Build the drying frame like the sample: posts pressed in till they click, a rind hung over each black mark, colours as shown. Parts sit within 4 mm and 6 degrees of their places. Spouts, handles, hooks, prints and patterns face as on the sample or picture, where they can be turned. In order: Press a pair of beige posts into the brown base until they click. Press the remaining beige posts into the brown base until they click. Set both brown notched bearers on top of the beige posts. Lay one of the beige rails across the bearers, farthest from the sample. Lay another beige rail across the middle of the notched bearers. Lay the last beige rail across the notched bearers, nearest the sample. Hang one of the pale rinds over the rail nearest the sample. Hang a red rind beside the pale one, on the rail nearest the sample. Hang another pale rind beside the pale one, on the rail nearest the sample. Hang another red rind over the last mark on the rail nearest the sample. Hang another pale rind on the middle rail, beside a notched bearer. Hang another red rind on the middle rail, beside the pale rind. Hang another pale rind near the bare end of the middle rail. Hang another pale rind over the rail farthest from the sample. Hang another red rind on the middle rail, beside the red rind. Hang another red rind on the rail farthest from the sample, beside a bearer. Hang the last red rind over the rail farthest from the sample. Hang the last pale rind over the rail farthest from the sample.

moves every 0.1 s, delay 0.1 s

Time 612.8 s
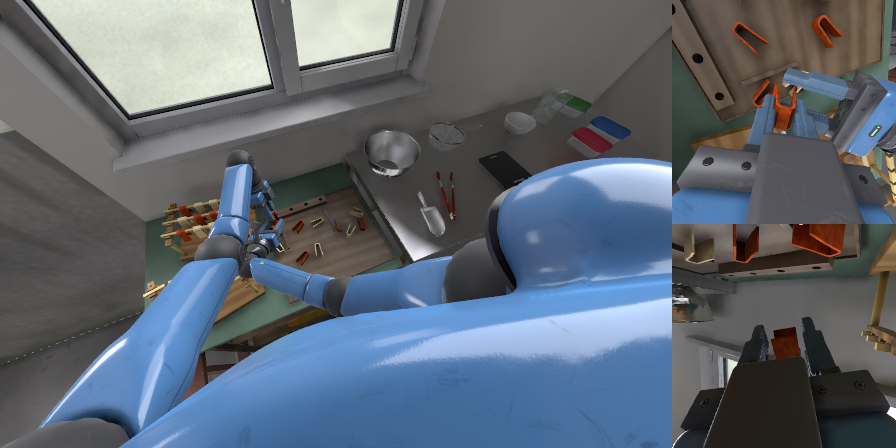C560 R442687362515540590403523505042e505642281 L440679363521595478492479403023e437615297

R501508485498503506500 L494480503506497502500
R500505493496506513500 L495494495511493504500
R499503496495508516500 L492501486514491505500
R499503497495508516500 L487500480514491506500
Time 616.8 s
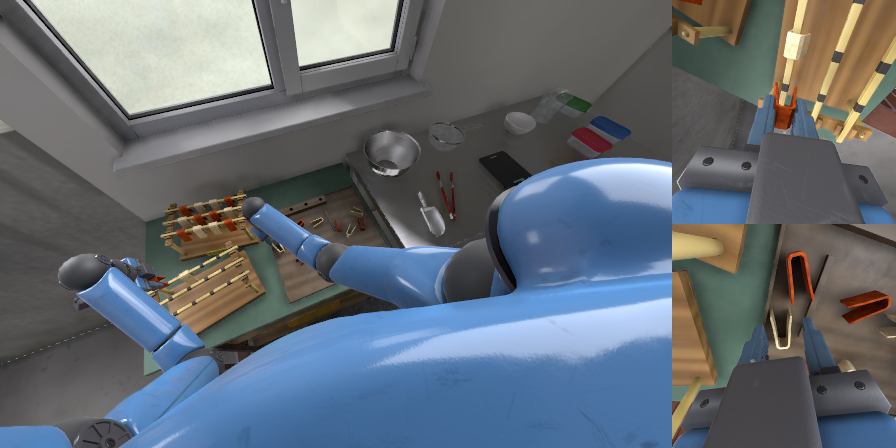C560 R438702352501600505569495573042e500632301 L362671299487598518554522419023e425648242

R500500499497506501500
hold
hold
hold
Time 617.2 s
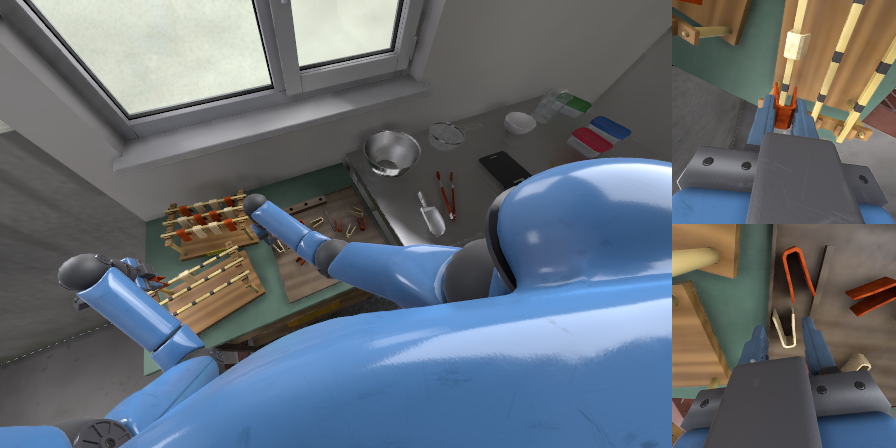C560 R437703352500600500576500566042e499631302 L362671299487598518554522419023e425648242

L497513503495500497500
R500502500 L495526505491499495500
R500513500 L496530505490499495500
R500524500 L498530504491500494500
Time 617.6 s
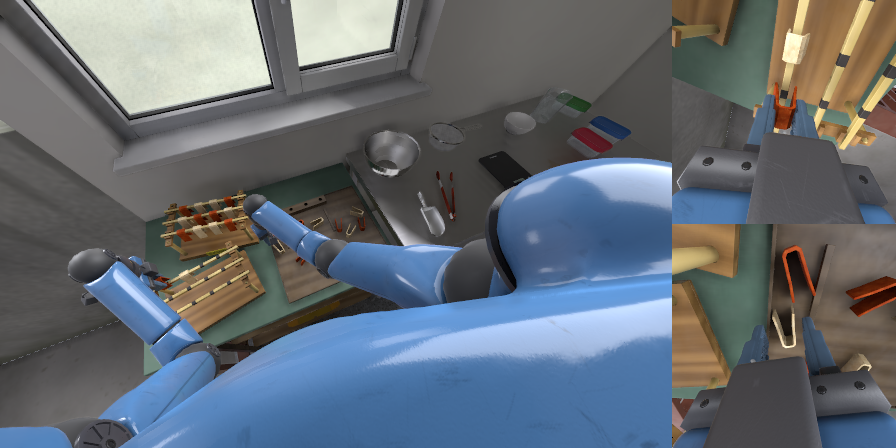C560 R437704352500600501575500566042e499631303 L361678300492599509556512418023e423647245

R500527500 L499525502493500495500
R499523500 L500517500496500498500
R500513499 L500509499
L500502499500500500500
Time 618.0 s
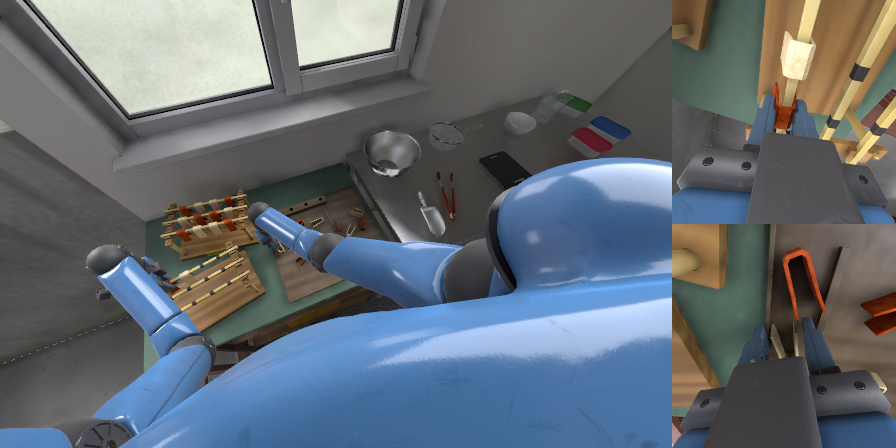C560 R437715351500600500575500566042e496628304 L361688301498600500556502417023e420645248

hold
R500500500500500500485 L500500500500500500511
hold
hold
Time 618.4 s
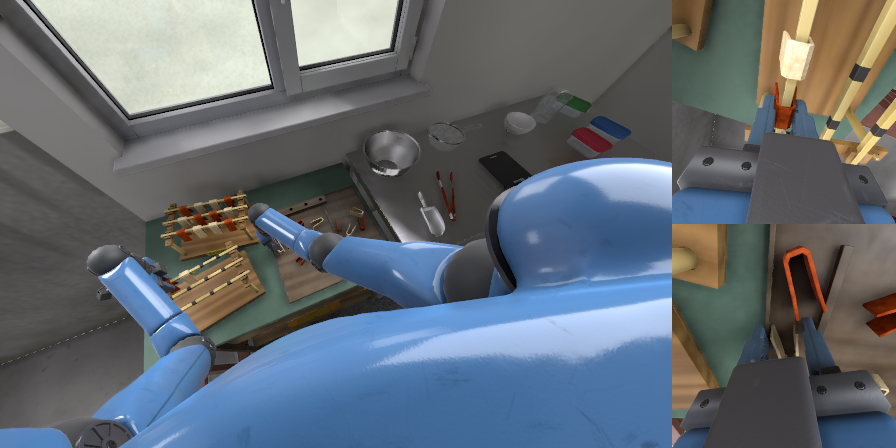C560 R437715351500600500575500566042e496627305 L360688301498600500556502417023e420645248

hold
R500497500 L501498499
R500485500 L502486500502500500500
R501473500499502500500 L504475502504499501500
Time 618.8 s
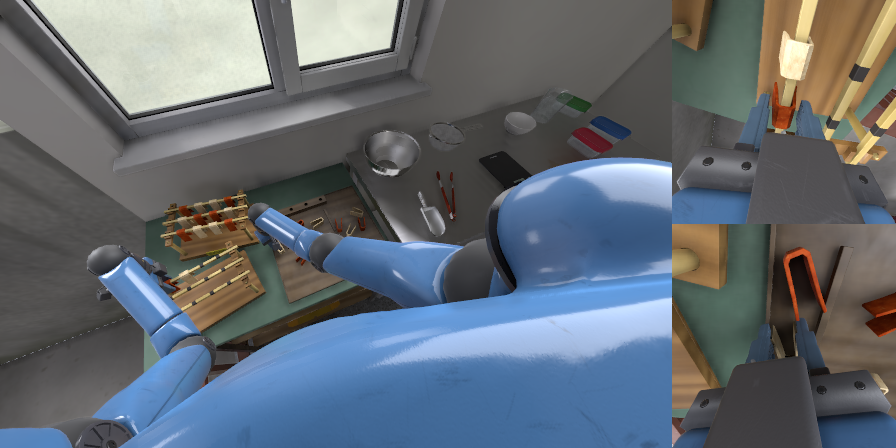C560 R437714351500600500575500566029e496627305 L361687301498600501556502417034e420645248

R501475498496507502500 L514476506509495501500
R501484497492511505500 L527483510514492499500
R502487497490513505500 L538488515516491497500
R503487498489514504500 L544491518515491496500
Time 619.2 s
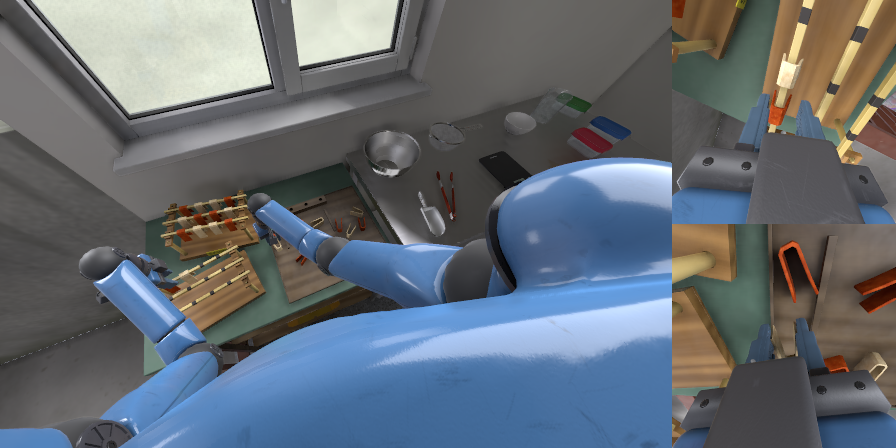C560 R437704351495600493582508556029e500631304 L369678304497599517563515424034e424647245

R503488497489514504500 L549493520514491495500
R502488498489514504500 L551494521514491494500
R503488497488514503500 L552496521514492494500
R503486497488513502500 L552497521514492494500
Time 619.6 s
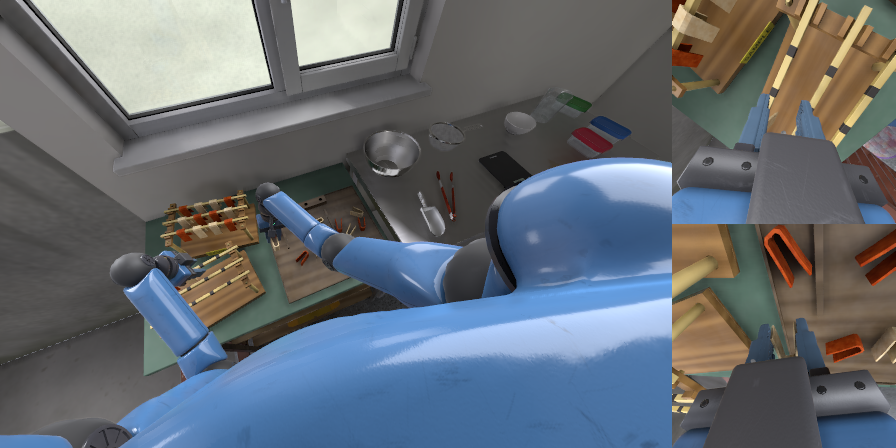C560 R439699350486597478591521534029e503631306 L390675313500593537574525438034e436651236

R503486497488513502500 L551497521513493493500
R503487497487513502500 L551497521513493492500
R504488497487513501500 L551497522514493492500
R503487497487512500500 L551497522514493492500
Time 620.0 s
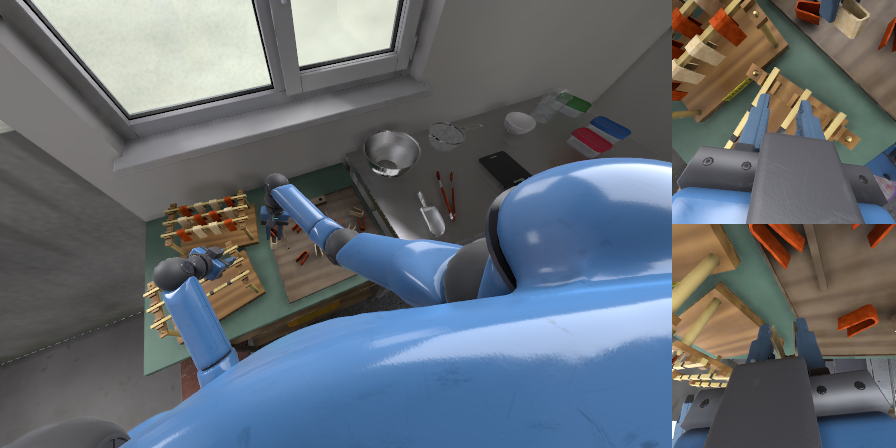C560 R440693348478590464595528511029e506631310 L413674322504583555583527452034e445652225

R503486497487512500500 L551496522514493491500
R503486497486512500500 L550496522514493491500
R503486497486511500500 L542496518512494492500
R503486498486511499500 L532496514510496494500
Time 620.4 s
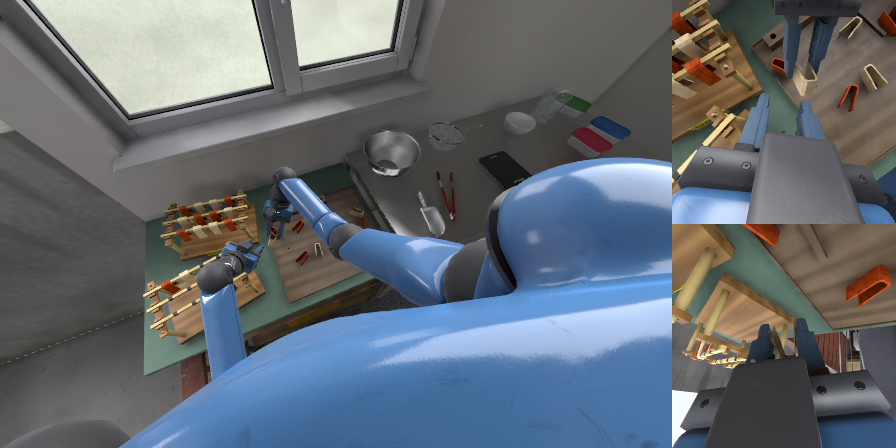C560 R441687347470582451595528487029e508630313 L435672332507570571591525467034e448652216

R503489498488509498500 L517498508506498497500
R502492498491507499500 L505500503502500499500
R500495499 L500500500
R500498500498501500500
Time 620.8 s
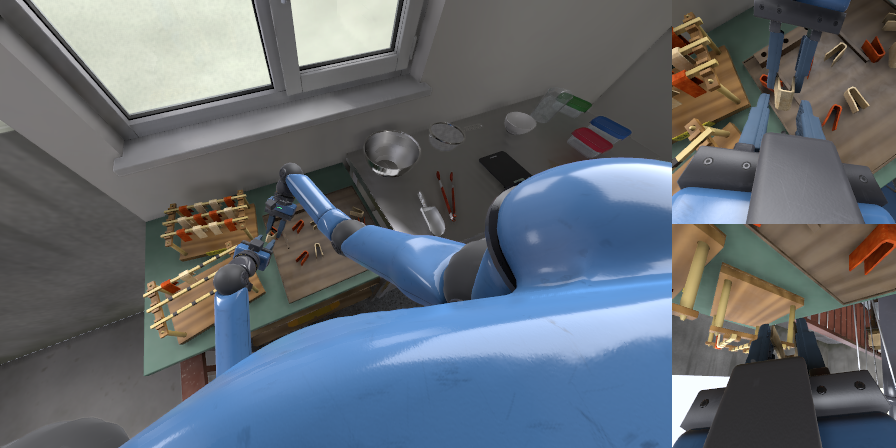C560 R442683346464574443593523471029e509629315 L441671335508564576593523471034e447652213

hold
hold
L501506508
L501512516
